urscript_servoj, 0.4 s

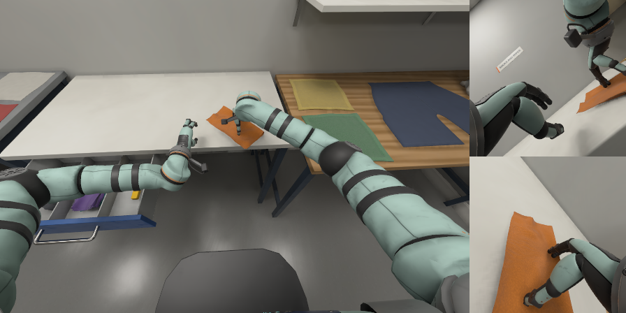R joints 71 24 -51 69 54 -79 71, 662 -43 832, 4 1 -100, 99 12 4, 81, tips 13 -7 103, 18 89 104, 4 90 105. L joints 63 52 -81 114 -6 -87 137, 577 119 882, 76 -13 -63, -64 -1 -77, 40, tips 12 -13 104, 18 -65 105, 3 -65 105. Torso joints 203. Base. Head -3 45. Camera 164 -4 1312, 57 -4 -82, -5 -100 1
servoj([1.2350, 0.4200, -0.8951, 1.2051, 0.9396, -1.3743, 1.2433]) # right
rq_move(0) # right
set_thumb([0.013, -0.007, 0.103]) # right
set_index([0.018, 0.089, 0.104]) # right
set_middle([0.004, 0.090, 0.105]) # right
servoj([1.0973, 0.9103, -1.4146, 1.9878, -0.1111, -1.5210, 2.3967]) # left
rq_move(129) # left
set_thumb([0.012, -0.013, 0.104]) # left
set_index([0.018, -0.065, 0.105]) # left
set_middle([0.003, -0.065, 0.105]) # left
set_torso([0.203])
set_base([0.000, 0.000, 0.0000])
set_head([-0.0521, 0.7869])

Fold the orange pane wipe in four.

servoj([1.2392, 0.3522, -0.8817, 1.1832, 0.8724, -1.5423, 1.5110]) # right
set_thumb([0.014, -0.006, 0.103]) # right
rq_move(128) # left
